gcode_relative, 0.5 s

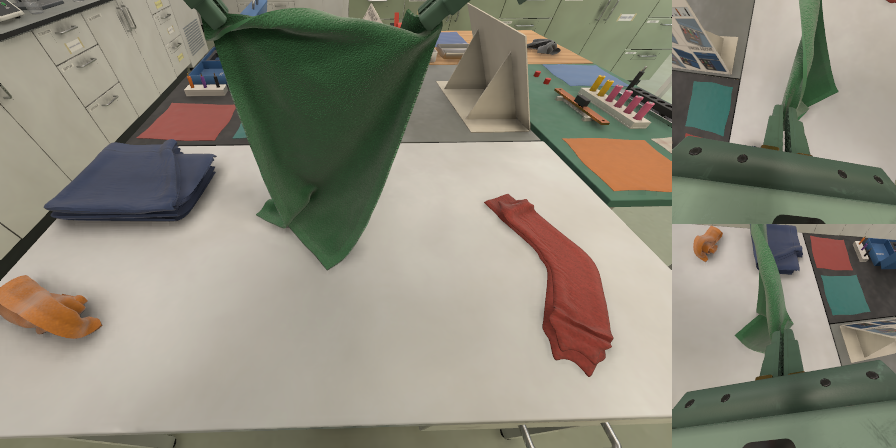R 590 -114 1204, 25 67 -69, 94 1 35, 3. L 587 144 1206, 30 -46 -84, -94 0 -34, 5. Base. Head 0 48. Camera 188 0 1276, 67 0 -74, 0 -100 0

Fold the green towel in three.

T1 G91 G1 X-2.0 Y-0.2 Z57.2 A-0.5 B-0.3 C0.0 S0.0
T2 G91 G1 X-2.1 Y-0.2 Z57.1 A0.0 B-0.2 C0.0 S4.4
